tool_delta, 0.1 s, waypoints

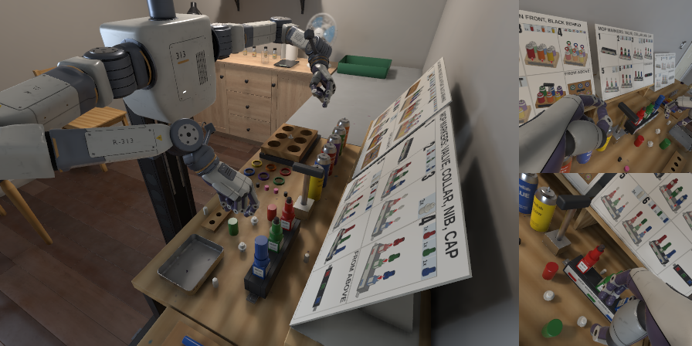R -57 461 471, 0 100 -1, 98 0 -22, 36, tips 15 21 125, 24 73 125, 7 72 126, -10 41 66, -21 39 59. L 159 317 805, -56 64 -52, -68 0 74, 0, tips 33 -78 95, 28 -110 121, 5 -40 64, -9 -38 59, -22 -37 55. Base. Camera 601, 0 60 80, 100 1 0

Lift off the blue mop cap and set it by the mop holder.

R481517482501500552501t500499500i500500500m500501500r500500499l500500500 L500499500501499499500t500500500i500499499m500500500r500500499l500500500 B500501500
